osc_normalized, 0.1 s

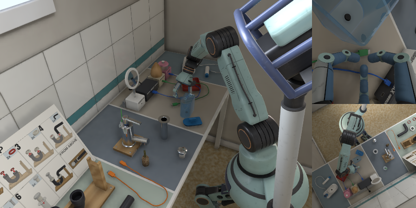R 312 -352 39, 29 45 -84, 95 -6 29, 20, tips 0 -18 133, 15 9 132, -16 9 133. Base. Camera 198 724 855, 17 -77 -62, -98 -19 -3

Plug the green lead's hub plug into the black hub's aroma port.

[-0.002, 0.006, -0.020, 0.010, 0.004, 0.032, 0.72, 0.000, 0.000, 0.000, 0.000, 0.000, 0.000, 0.000, 0.000, 0.000, 0.000, 0.000, 0.000]
